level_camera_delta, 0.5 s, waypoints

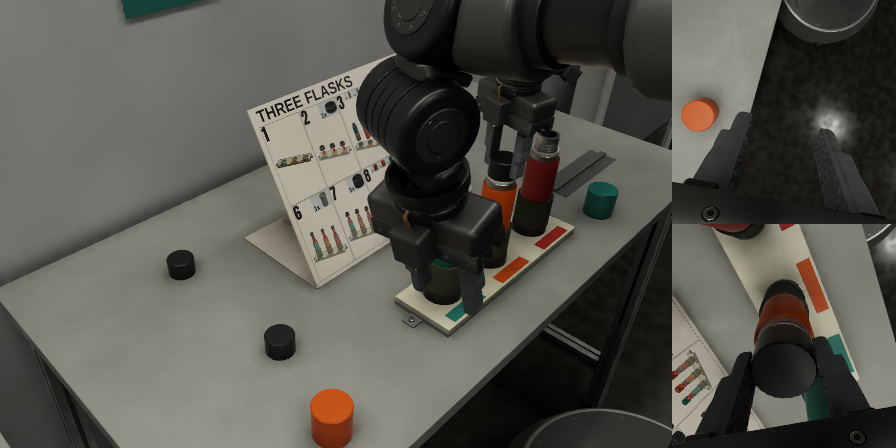R 256 488 842, 0 100 0, 53 0 -85, 43. L 109 415 472, 23 96 14, 75 -8 -66, 48. Base. Camera 687, 0 58 81, 100 0 0

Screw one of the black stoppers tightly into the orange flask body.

R500500500500500500513 L500500500 B500500500
